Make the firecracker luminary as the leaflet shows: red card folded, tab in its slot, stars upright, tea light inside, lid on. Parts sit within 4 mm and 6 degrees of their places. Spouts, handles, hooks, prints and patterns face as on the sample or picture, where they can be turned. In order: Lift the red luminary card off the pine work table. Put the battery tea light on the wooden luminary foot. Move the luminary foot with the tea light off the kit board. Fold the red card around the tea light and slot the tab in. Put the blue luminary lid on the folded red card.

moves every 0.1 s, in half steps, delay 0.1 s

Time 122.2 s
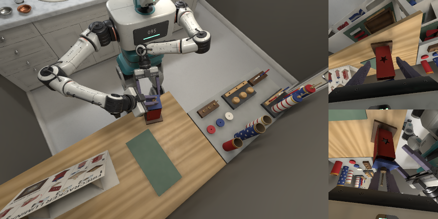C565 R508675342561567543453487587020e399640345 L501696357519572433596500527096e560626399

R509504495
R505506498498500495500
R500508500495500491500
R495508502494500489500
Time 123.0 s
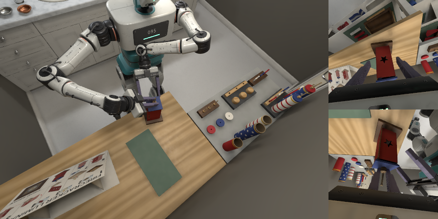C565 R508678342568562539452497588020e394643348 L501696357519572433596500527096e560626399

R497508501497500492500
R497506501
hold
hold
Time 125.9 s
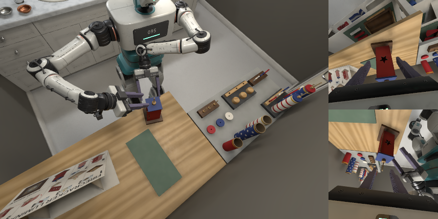C565 R494662335570560537453501588049e387639353 L501696357519572433596500527096e560626399

hold
hold
hold
hold
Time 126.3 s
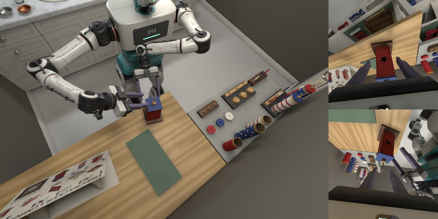C565 R494662335570560537453501588049e387639353 L501696357519572433596500527096e560626399

done
